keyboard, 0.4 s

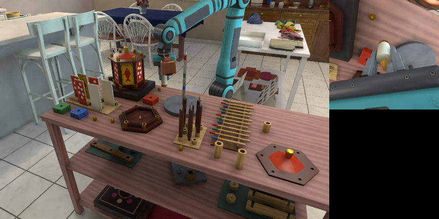R -4 463 1108, 0 100 0, 99 0 14, 29. Camera 1336, 0 51 86, 100 0 0

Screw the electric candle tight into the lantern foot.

> r91 s1 q1 x29
